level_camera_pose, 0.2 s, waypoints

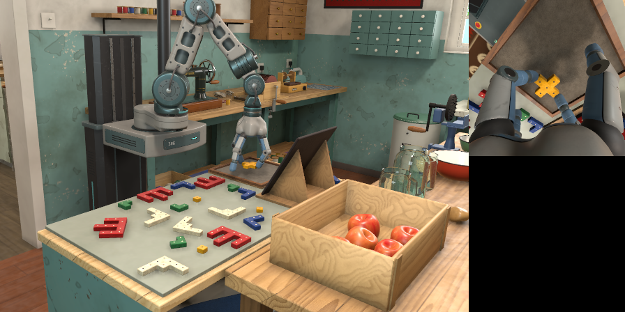R 67 444 1463, -1 100 -1, 80 0 -60, 51, tips 0 -35 157, 98 0 156, 0 35 157, -97 0 156. Base. Camera 507, 1 28 96, 100 -3 0
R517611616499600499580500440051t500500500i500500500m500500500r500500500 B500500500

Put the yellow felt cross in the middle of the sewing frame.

R520613623500600500578500438036t500506499m500490497r499500500
